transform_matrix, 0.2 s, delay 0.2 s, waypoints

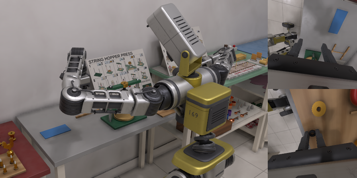R 315 -262 22, 0 0 -100, 100 -5 0, 21. L 384 332 231, 0 0 -100, 100 -6 0, 59. Base. Camera -699 970 854, 68 -60 -42, -65 -76 3
right matrix: 0.051 0.999 -0.002 0.315 0.999 -0.051 0.001 -0.262 0.001 -0.002 -1.000 0.022; gripper: 0.021
left matrix: 0.058 0.998 0.000 0.384 0.998 -0.058 0.002 0.332 0.002 0.000 -1.000 0.231; gripper: 0.059
base: 0.000 0.000 0.000

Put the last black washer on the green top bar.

right matrix: 0.051 0.999 -0.002 0.315 0.999 -0.051 0.002 -0.262 0.002 -0.002 -1.000 0.024; gripper: 0.017
left matrix: 0.057 0.998 -0.001 0.384 0.998 -0.057 0.002 0.332 0.002 -0.002 -1.000 0.231
base: -0.001 0.000 0.000
